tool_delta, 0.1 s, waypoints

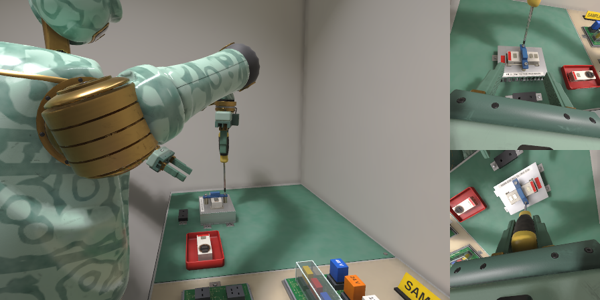R -8 162 855, -6 100 0, 11 1 99, 29. L -140 246 862, 82 56 -10, -12 0 -99, 70. Base. Camera 388, -1 19 98, 100 3 0

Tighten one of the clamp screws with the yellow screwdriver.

R500500502503500456471 L500501500500499500500 B500500500
